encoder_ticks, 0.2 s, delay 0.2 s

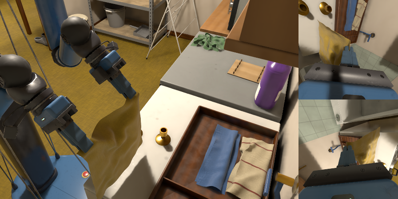R joints -14 -3 139 -10 -93 -81, 494 -151 1143, 71 0 -71, -71 0 -71, 2. L joints -32 3 133 -22 -95 -68, 494 54 1144, 71 0 -71, 71 0 71, 2. Torso joints 795. Base. Camera 790 -402 1610, -34 66 -67, 89 46 0
1889,2017,3635,1938,995,1132,2,1682,2082,3563,1796,963,1270,2,795,0,0,2048

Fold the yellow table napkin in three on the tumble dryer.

1923,2109,3646,1959,897,1095,3,1704,2165,3570,1804,885,1223,3,795,0,0,2048
